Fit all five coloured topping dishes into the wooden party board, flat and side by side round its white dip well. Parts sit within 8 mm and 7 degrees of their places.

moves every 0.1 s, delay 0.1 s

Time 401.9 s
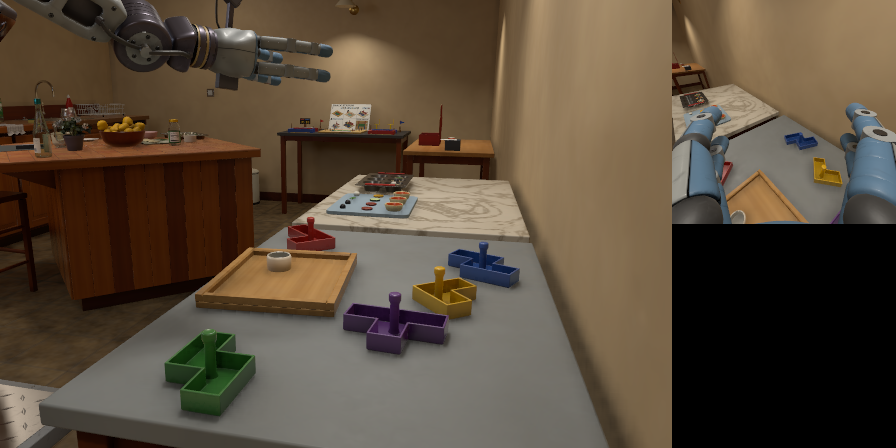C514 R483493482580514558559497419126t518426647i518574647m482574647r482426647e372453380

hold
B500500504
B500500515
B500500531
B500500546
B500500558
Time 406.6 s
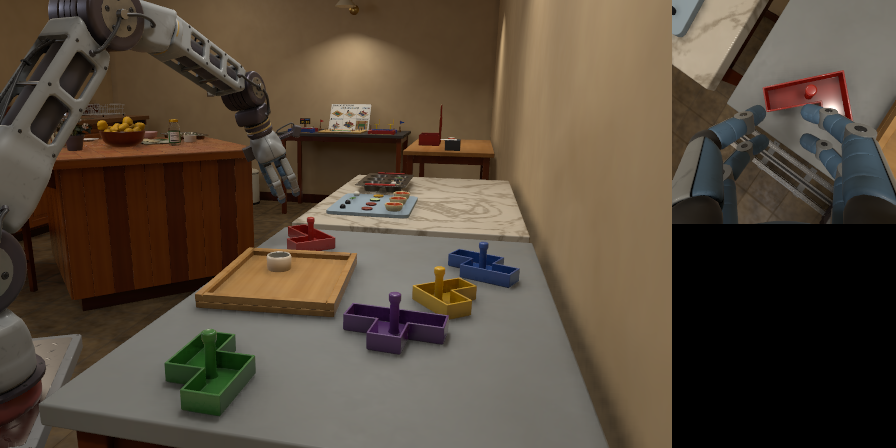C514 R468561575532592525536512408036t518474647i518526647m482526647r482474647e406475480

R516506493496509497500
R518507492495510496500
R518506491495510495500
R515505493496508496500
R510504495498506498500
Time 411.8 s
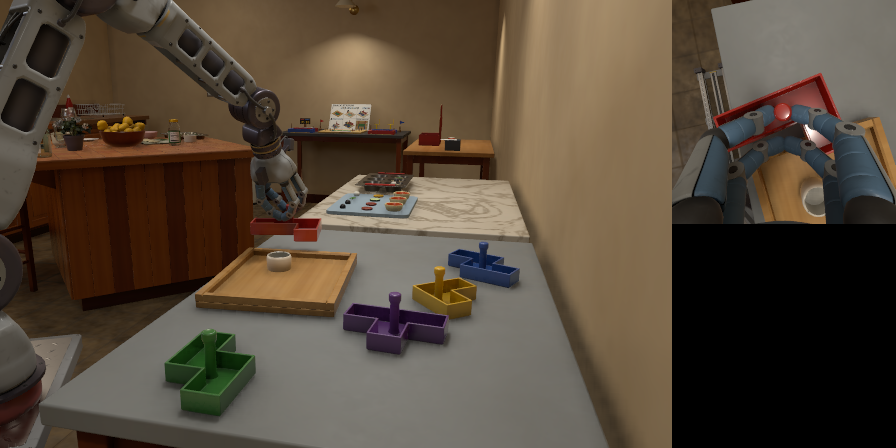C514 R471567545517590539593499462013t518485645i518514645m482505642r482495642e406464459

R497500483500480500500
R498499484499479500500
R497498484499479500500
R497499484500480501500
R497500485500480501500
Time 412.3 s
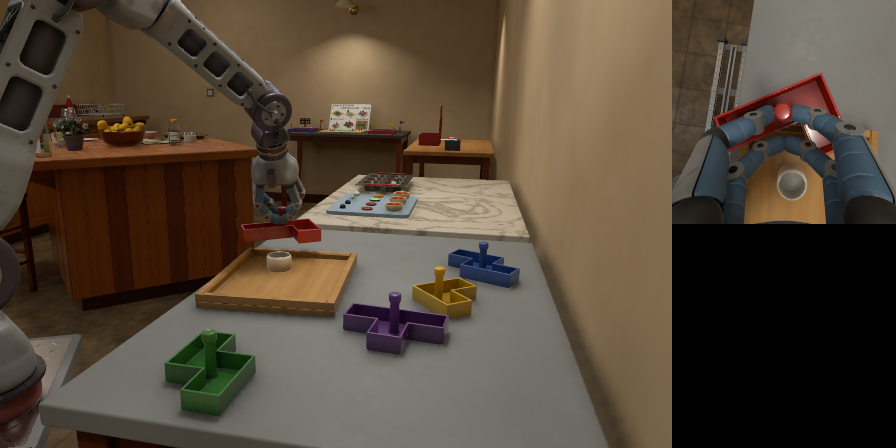C514 R469566537502591542600499497013t518485645i518514645m482505642r482495642e408463454

R498500485499480500500
R497500486499480500500
R497499485500480500500
R497500486500480500500
R497500486500480500500
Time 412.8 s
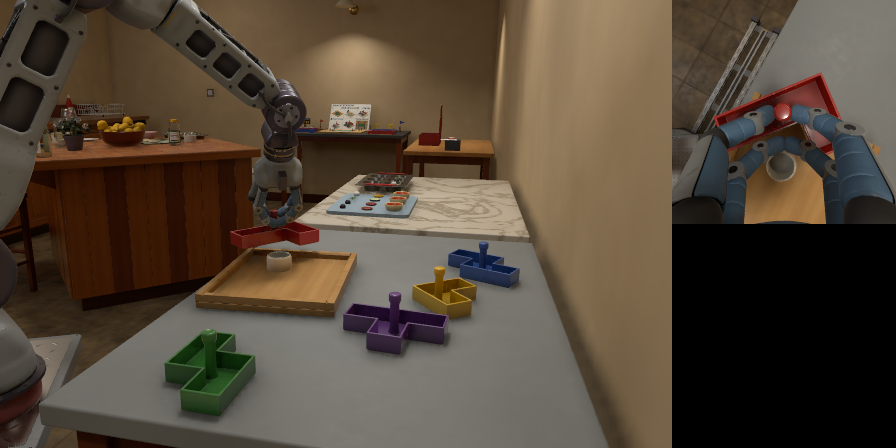C514 R467566529487591540595499532013t518485645i518514645m482505642r482495642e411463452

R497500487499480501500
R497499487499480501500
R497500487500480500500
R496500487500480500500
R496499487500480501500
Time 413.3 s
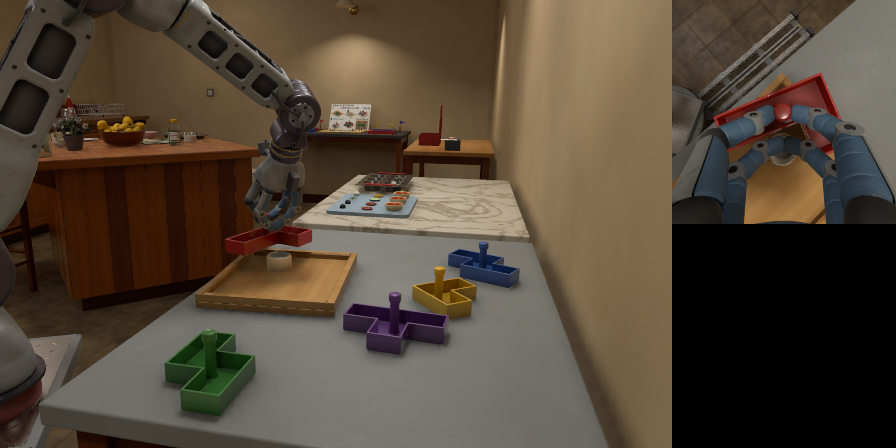C514 R465567522474591533577500564013t518485645i518514645m482505642r482495642e414464452

R497499488500481501500
R497500489500483500500
R497500492500486500500
R497499494499490500500
R499499496499493500500
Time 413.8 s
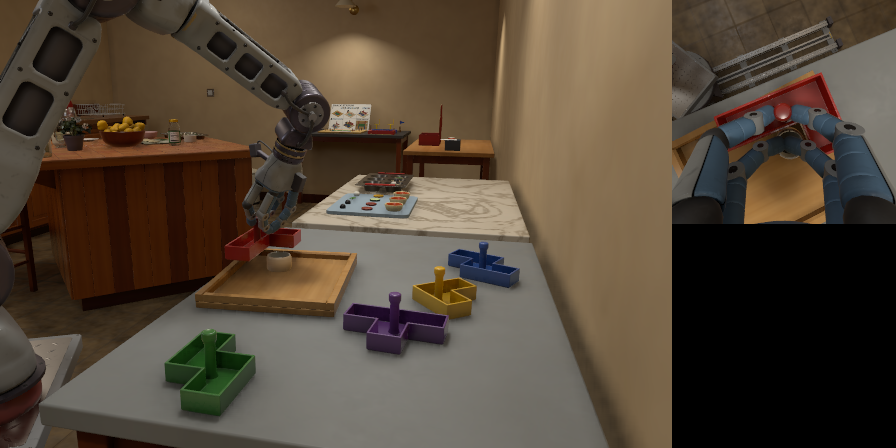C514 R463567516465591523554500584013t518485645i518514645m482505642r482495642e417466453

R499499498
hold
hold
hold
R501500501
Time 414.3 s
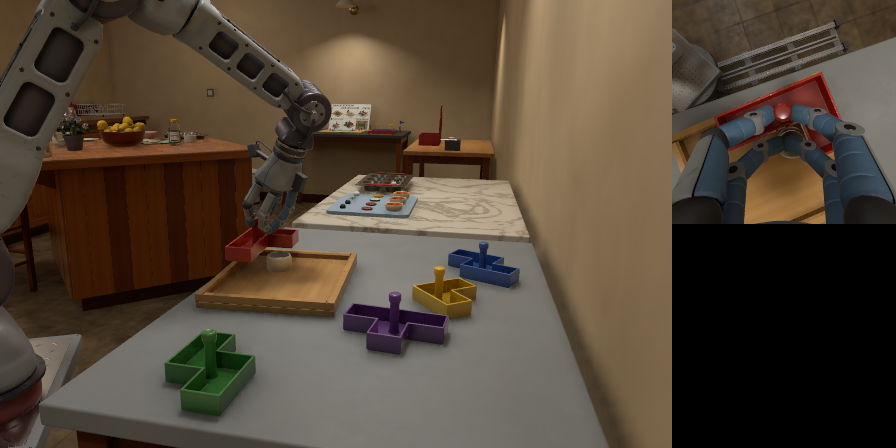C514 R463566516464591521551501586013t518485645i518514645m482505642r482495642e417466453

R502500503500498500500
R502501503
R501501502
R501502500
R500504500
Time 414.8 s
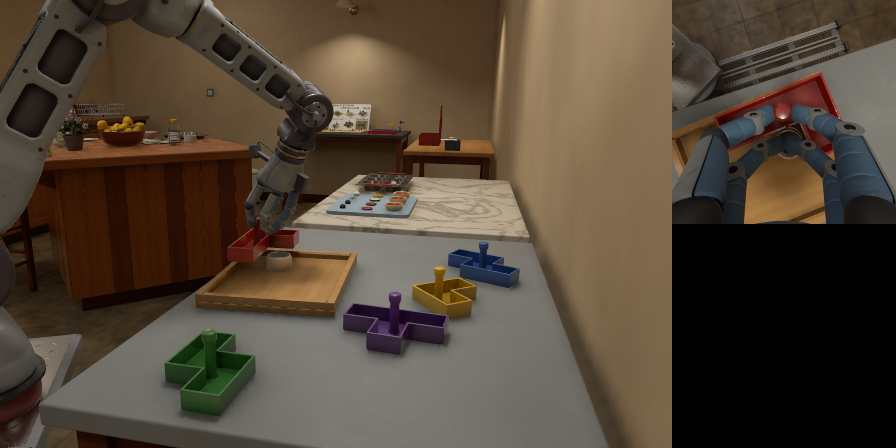C514 R463567517464591520550501587013t518485645i518514645m482505642r482495642e418467454

R500506500
R500505500
R500505500
R500505500
R500506500
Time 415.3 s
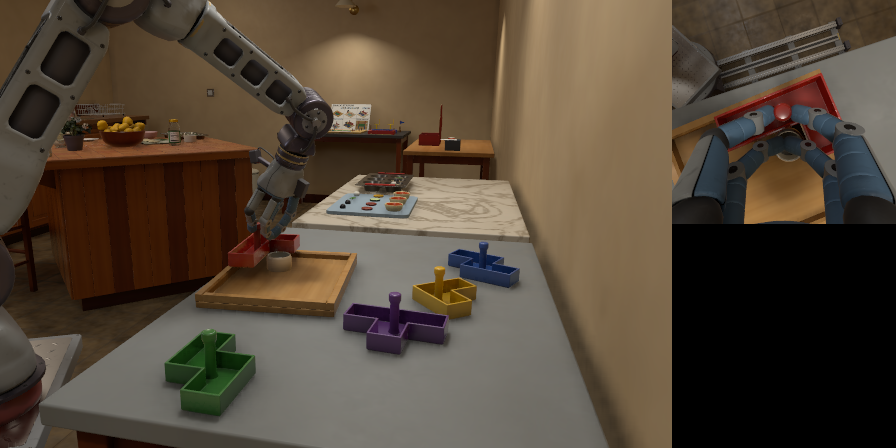C514 R463570517464591520550501587013t518485645i518514645m482505642r482495642e419467454

R500506500
R500506500
R500505500
R500505500
R500505500
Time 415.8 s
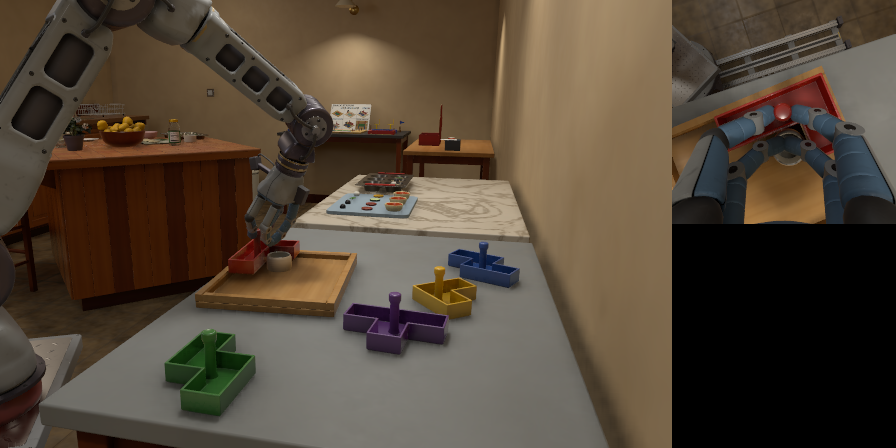C514 R463573517464591520550501587013t518485645i518514645m482505642r482495642e420468455

R500506500
R500505500
R501505500
R501505499
R500499500
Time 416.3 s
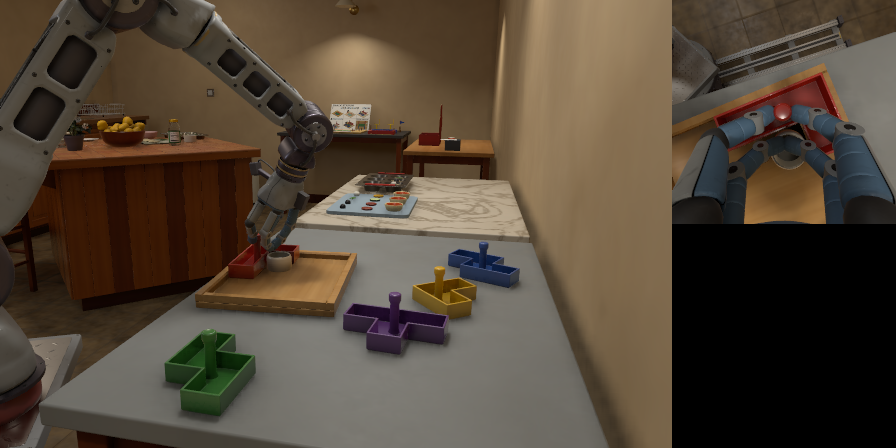C514 R463576517463591520550501587013t519485645i518513645m482505642r482495642e421469456

hold
hold
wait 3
R501501499t500511496i500484494m500491496r500509496
Rt500503499i500495499m500497499r500503499
Rt500499500i500501500m500501500r500499500
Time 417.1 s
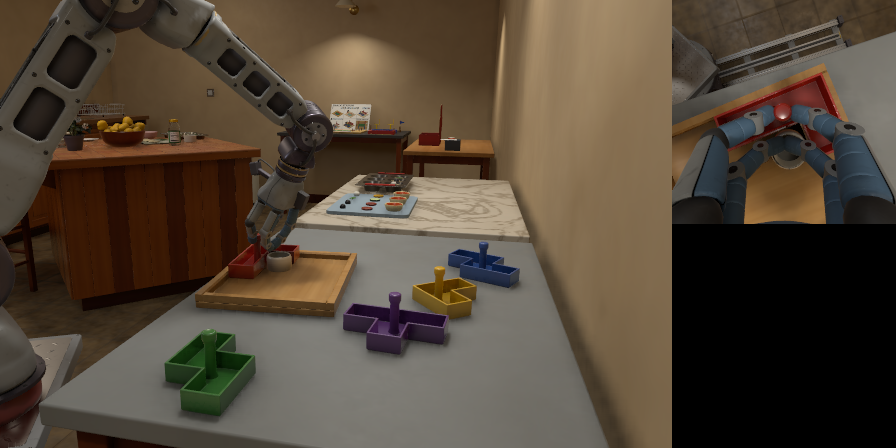C514 R463575517464591520550500587013t519485645i518514645m482506642r482494642e421469456

R500501500
Rt500499500
Ri500501500m500501500r500499500
Rt500497500i500503500m500503500r500497500
Rt500492500i500508500m500511502r500489502
Ri500507501m500513503r500487503
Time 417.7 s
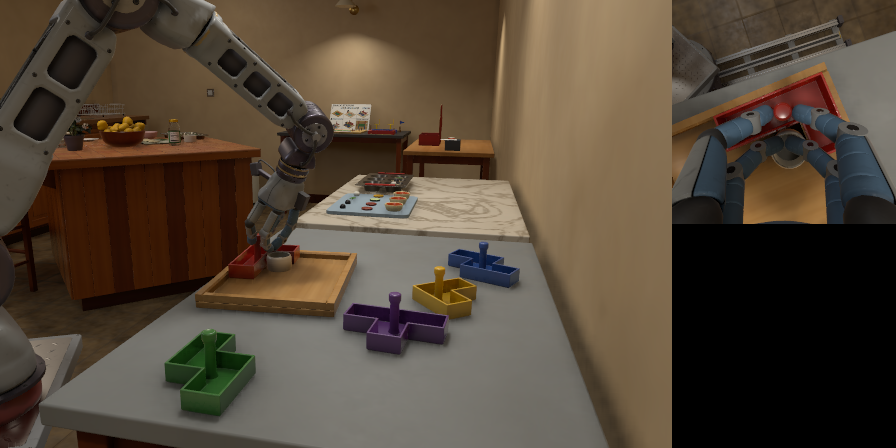C514 R463576517463591520550501587023t519479646i518518645m482511643r482489643e421469456

Rt500496501m500512503r500488503
R500497500i500503501m500508502r500492502
R500490500t500499500i500503500m500506501r500494501
R500483494500502500500t500499500i500503500m500504501r500496501
R499478483501506500500
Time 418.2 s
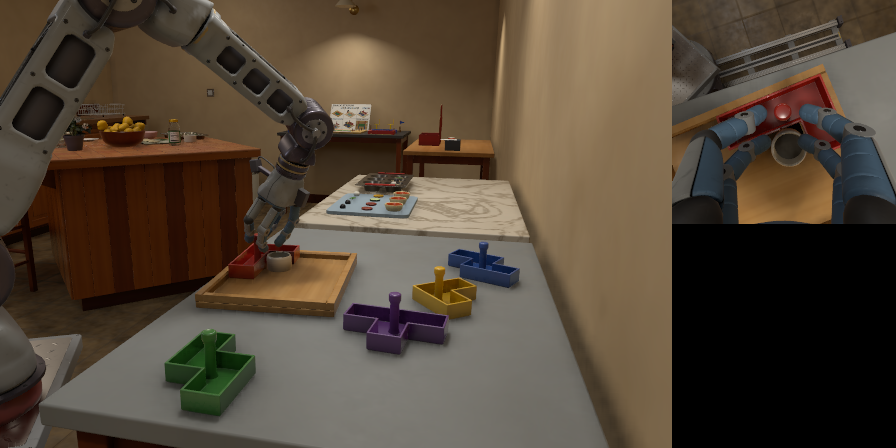C514 R463573517464591521550500587034t519475646i518525646m482524646r482476646e421469455

R498480468501510501500
R496488454501515501500m500501500r500499500
R496497445501519502500
R496500442501520502500
R496501442501520502500
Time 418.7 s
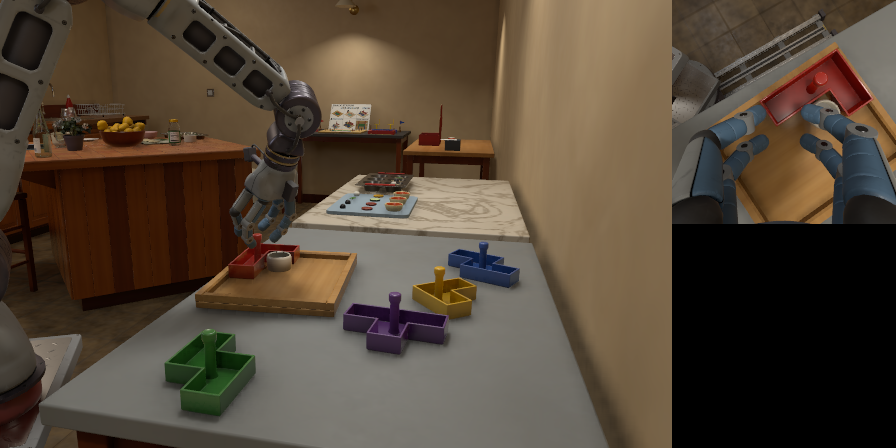C514 R462567496468590531570500572036t519474647i518526646m482526647r482474647e412461442

R495501442501519501500
R495501442501519501500
R496501443501519501500
R495500443501520501500
R495500443501520500500
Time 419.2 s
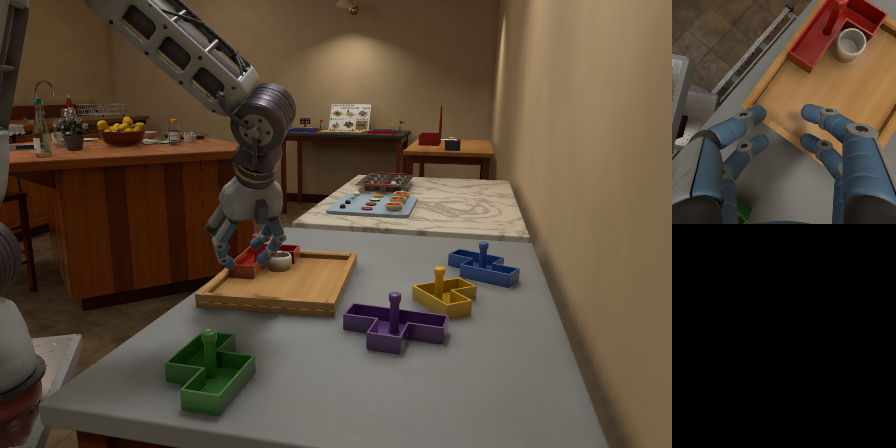C514 R461567467479588543590500543036t519474647i518526646m482526646r482474646e400456428

R495500444501520500500
R495501444501519501500
R494501444501519501500
R495501444501520500500
R495501445501520500500
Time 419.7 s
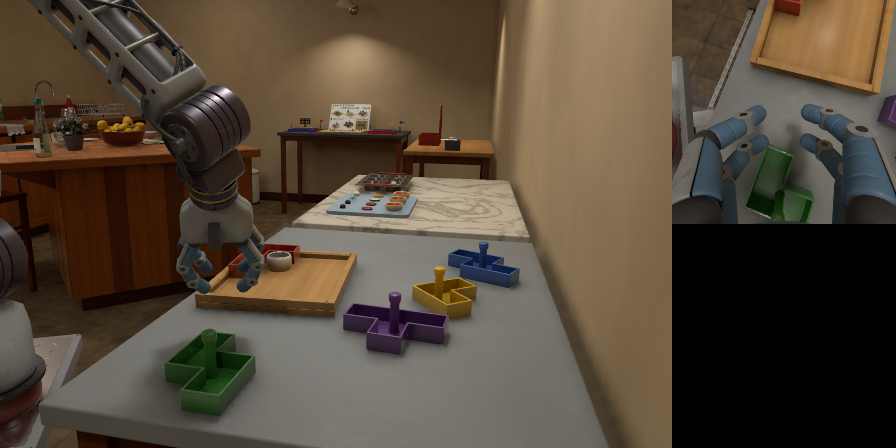C514 R459567438496586551600500509036t519474647i518526646m482526646r482474646e390454420

R495501445501519500500
R495500449501518500500
R496500456501516500500
R497500465500513500500
R498500476500508500500
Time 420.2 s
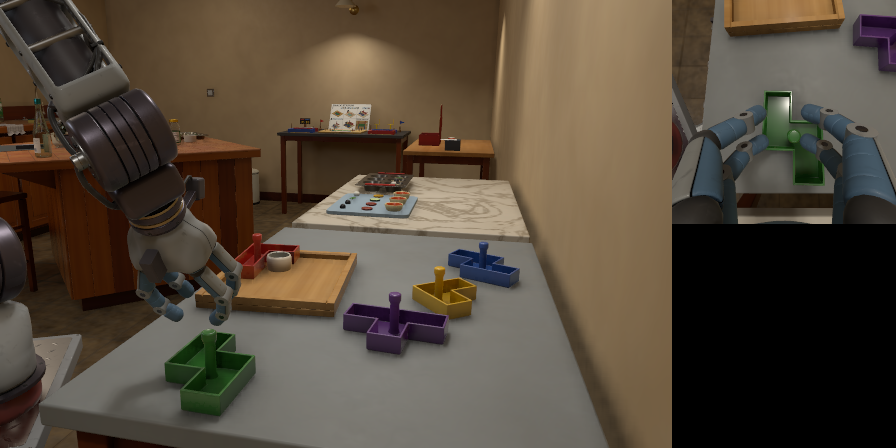C514 R457567412513584552597500477036t519474647i518526646m482526646r482474646e386453416

R499500487500504500500
hold
R500500499
hold
hold
R505502500
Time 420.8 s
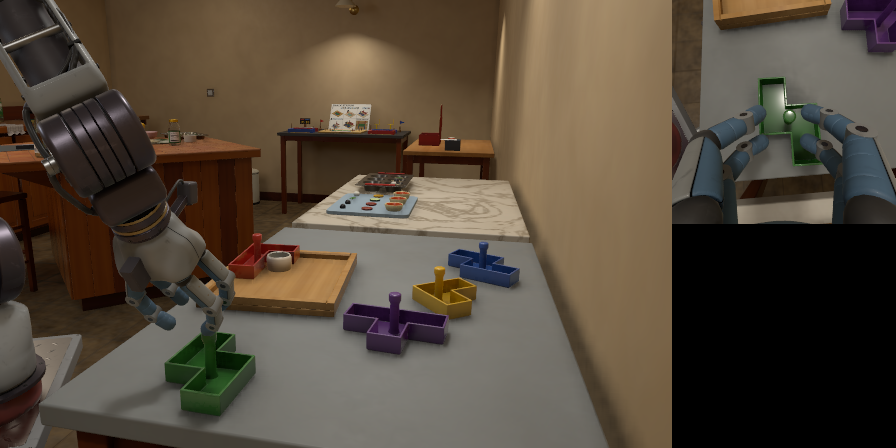C514 R457567407515584551596500472036t519474647i518526646m482526646r482474646e386453415

R509505500500501500500t500502500i500499500m500498500r500502500
R507510500i500498500
R502515500t500506499i500491498m500491498r500509498
R500520499t500502500i500498500m500498500r500502500
R500521500t500504500i500496500m500496500r500504500
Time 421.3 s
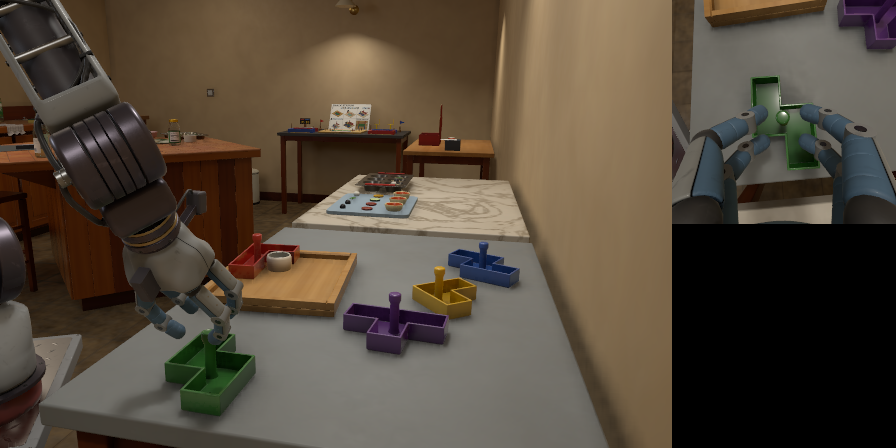C514 R459571407516584551596500471030t519477646i518523646m482523646r482477646e390454413

R500518500t500503501i500498501m500498501r500502501
R499513500t500504499i500494499m500494499r500506499
R500507500t500501500i500500501m500500501r500500501
R500502500t500501500i500499500m500499500r500501500
Rt500506498i500492497m500492497r500508497
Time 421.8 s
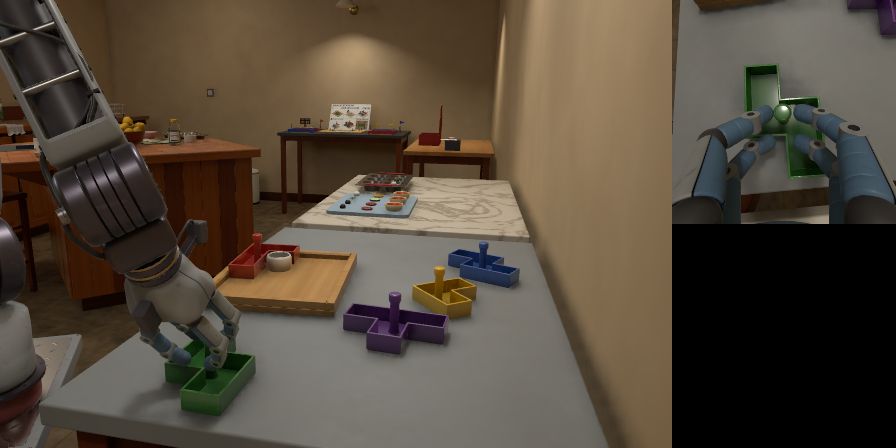C514 R459579407516584551596500471020t519482646i518518646m482517646r482483646e396455409

Rt500501500i500499500m500499500r500501500
Rt500499501i500497501m500498501r500502501
Rt500504499i500494499m500495499r500505499
Rt500513495i500483493m500483493r500517493
Rt500519492i500476488m500477488r500523488
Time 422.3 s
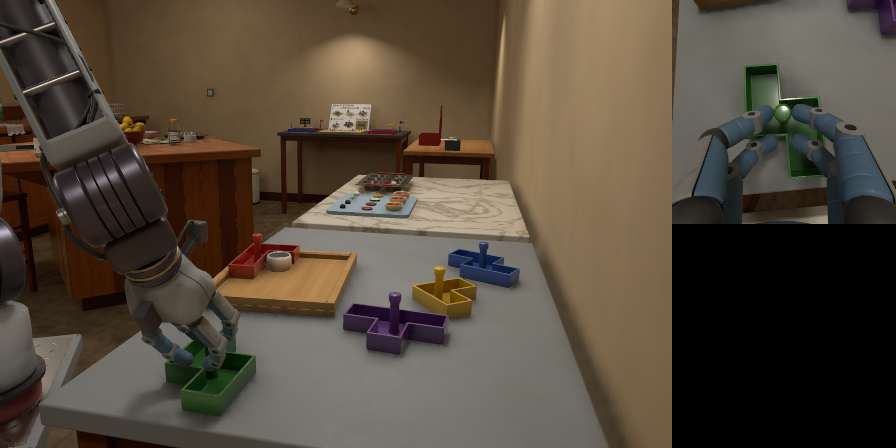C514 R459579407516584551596500471016t519483647i518515646m482514646r482486646e396455409

Rm500483491r500517491
R500499500t500518492i500476488m500485492r500515492
R500496500m500485493r500515493
R500491500
R500484500
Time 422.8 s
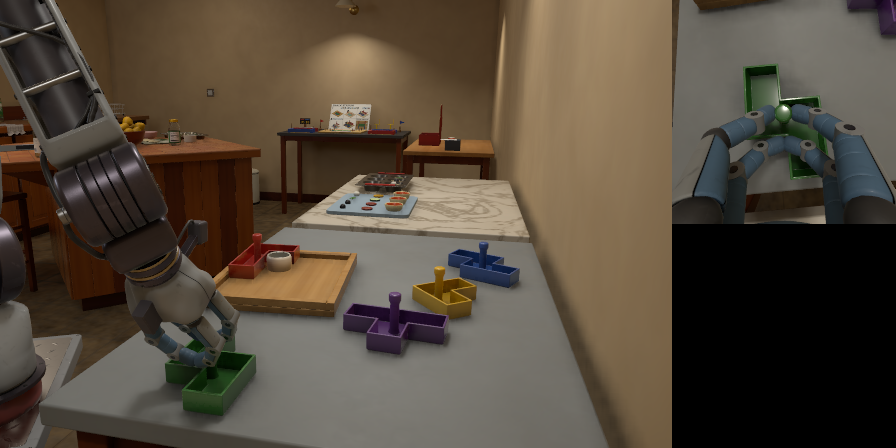C514 R459578407516585551596500471013t519486646i518514646m482505642r482495642e395455410

R500480500
R500485500
R500493500
hold
hold
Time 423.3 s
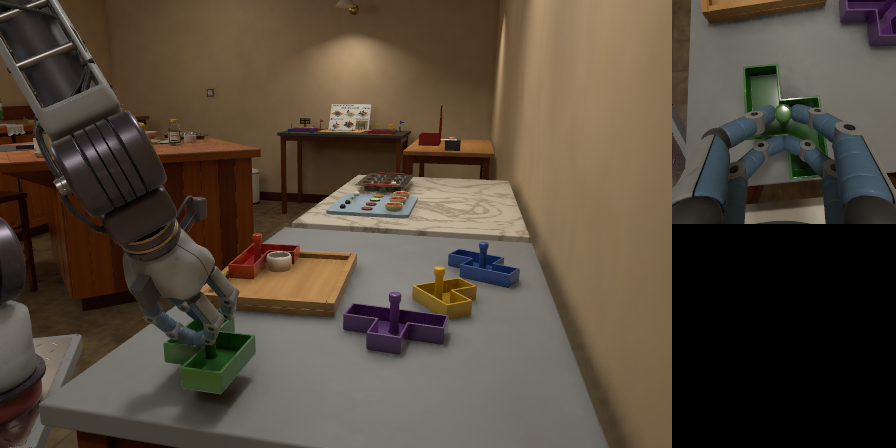C514 R459572407516585551596500471013t519486646i518514646m482505643r482495643e391454413

R502495504
R504491511
R508489526500499500500
R512490539
R516492548500499500500
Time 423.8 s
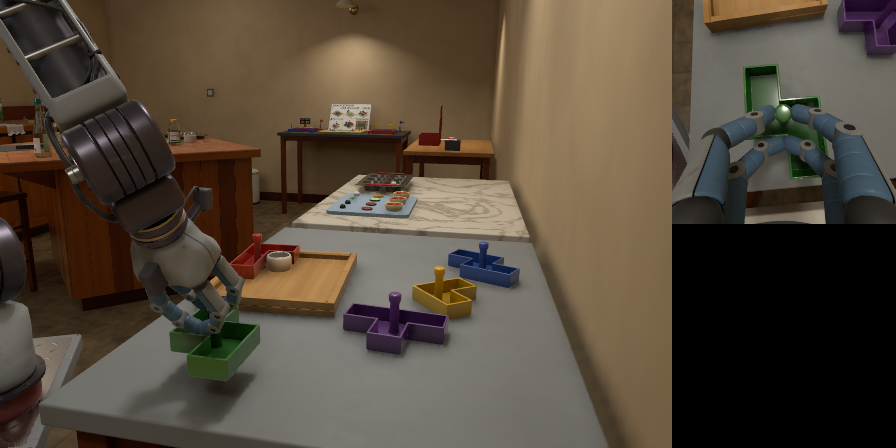C514 R461569412516585551596500471012t519486646i518514646m482505643r482495643e389454415

R517494550500499500500
R517496552501498500500
R517497553
R518498553501499499500
R517498552501499499500
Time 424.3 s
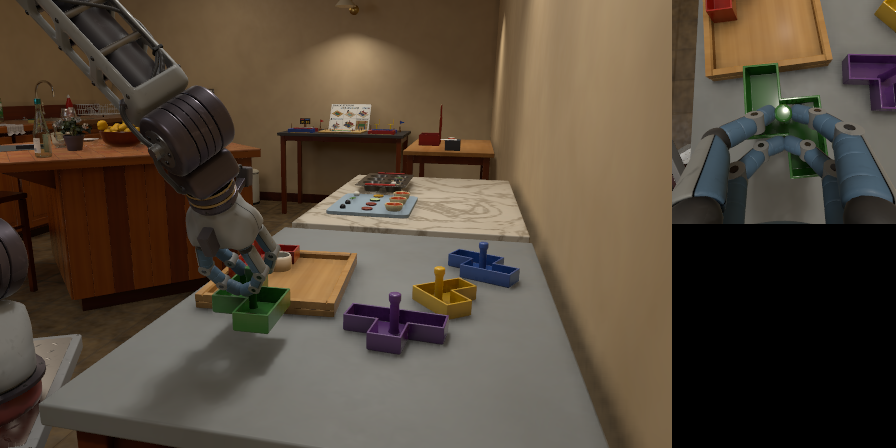C514 R470567441513585551597500474012t519486646i518514646m482505643r482495643e389454421

R518498552501499499500
R518499552501499500500
R518499553501499500500
R518500553501499499500
R518499553501499499500
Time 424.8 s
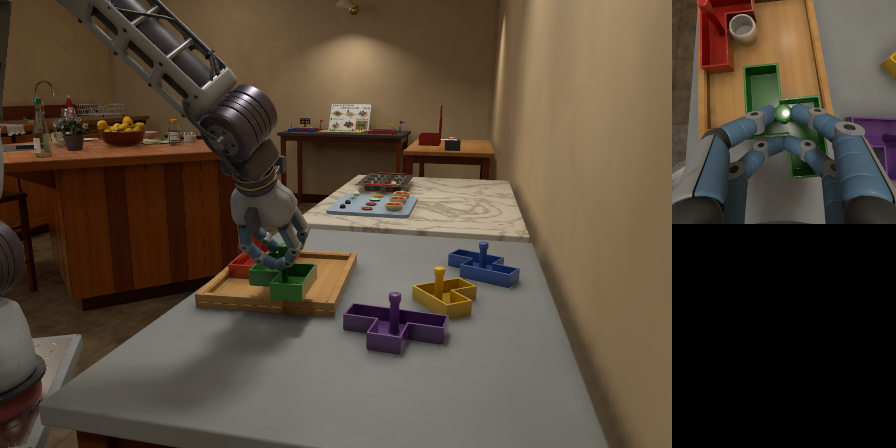C514 R477566465513585551597500476012t519486646i518514646m482505643r482495643e395455425

R517499551
R516499545501499500500
R513500538
R509500526500499499500
R505499516
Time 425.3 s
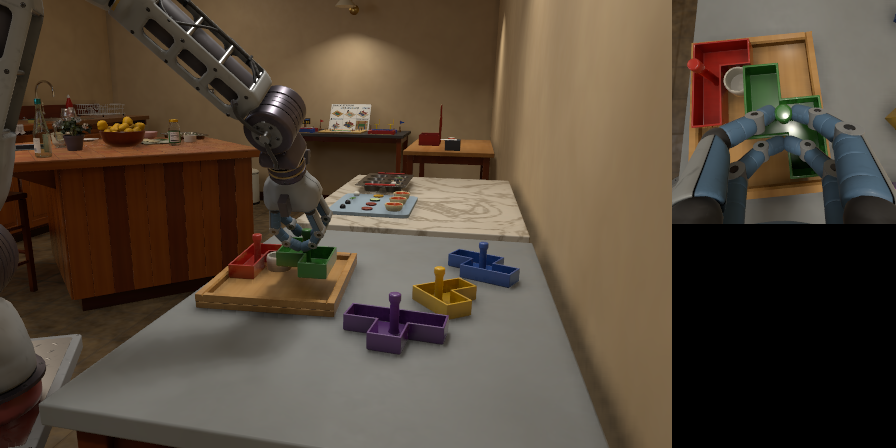C514 R485566490512585552597500477012t519486646i518514646m482505643r482495643e405457433

R503499507
R502499503501500500500
R500499500
hold
hold
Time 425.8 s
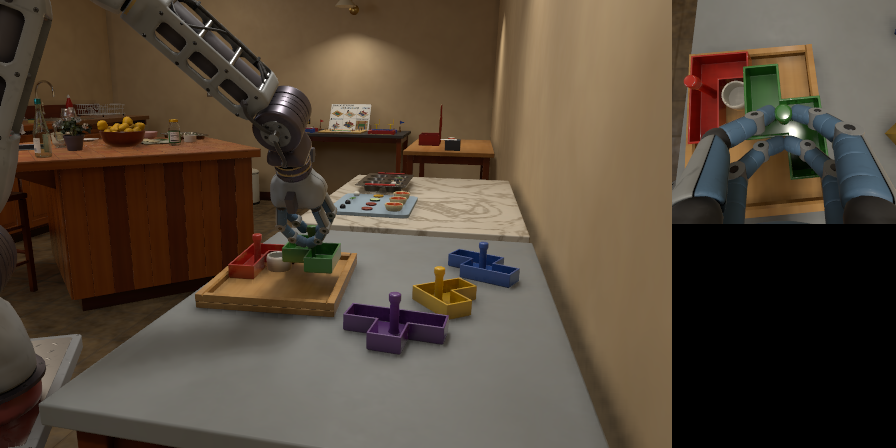C514 R487566494512585552598500478012t519486646i518514646m482505643r482495643e407458434

R500501500
R500502500
R500504499
R500505499
R500506500
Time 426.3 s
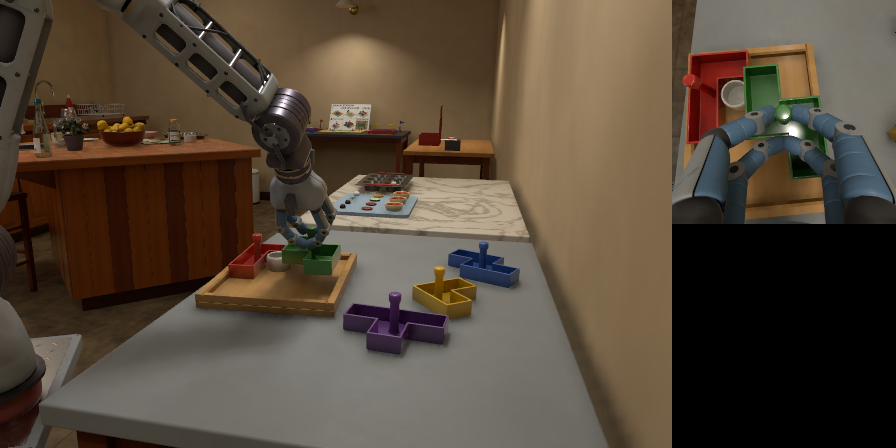C514 R487567494512584552598500478012t519486646i518514646m482505643r482495643e408458434

R500506500
R500506500
R500505500
R500505500
R500505500
